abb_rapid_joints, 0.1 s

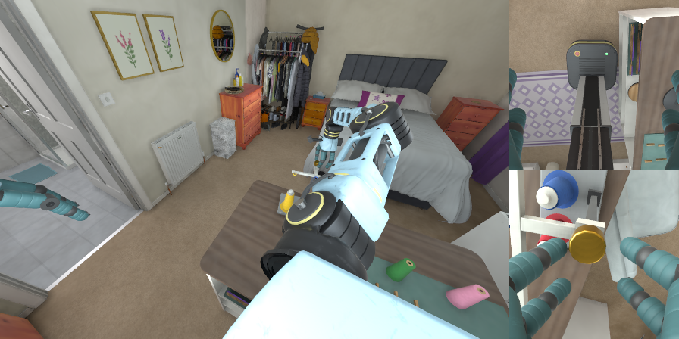R joints 42 111 -84 52 129 -70 1, 153 -779 298, 0 0 -100, 41 -91 0, 39, tips 18 -28 131, 19 27 132, -19 27 131, -19 -27 131. L joints 129 10 -100 78 -53 96 -23, 452 -15 546, 0 0 -100, 0 -100 0, 112, tips 19 66 131, 19 -66 131, -19 -66 131, -19 66 131. Torso joints 931. Base. Head -60 39. Camera 119 -78 773, 37 -67 -64, -87 -50 1
T_ROB_R: MoveAbsJ [42.4,110.6,-84.3,51.9,129.3,-70.4,0.7], vmax, fine, tool0;
T_ROB_R: g_MoveTo 38.8;
T_ROB_R: Set_thumb [18.3,-27.8,131.1];
T_ROB_R: Set_index [18.6,27.2,131.5];
T_ROB_R: Set_middle [-18.6,27.3,131.1];
T_ROB_R: Set_ring [-18.6,-27.3,130.7];
T_ROB_L: MoveAbsJ [129.2,9.9,-99.5,77.7,-52.7,96.0,-23.4], vmax, fine, tool0;
T_ROB_L: g_MoveTo 111.7;
T_ROB_L: Set_thumb [18.6,66.1,131.0];
T_ROB_L: Set_index [18.6,-66.1,131.0];
T_ROB_L: Set_middle [-18.6,-66.1,131.0];
T_ROB_L: Set_ring [-18.6,66.1,131.0];
Set_torso [931.5];
Set_base [0.0,0.0,0.0];
Set_head [-60.2,39.5];

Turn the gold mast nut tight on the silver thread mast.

T_ROB_R: MoveAbsJ [45.8,106.8,-83.1,46.2,125.2,-73.5,-37.9], vmax, fine, tool0;
T_ROB_R: g_MoveTo 39.0;
T_ROB_R: Set_thumb [18.3,-27.7,131.2];
T_ROB_R: Set_index [18.6,27.1,131.6];
T_ROB_R: Set_middle [-18.6,26.9,130.4];
T_ROB_R: Set_ring [-18.6,-27.1,130.8];
Set_base [0.0,0.2,0.0];
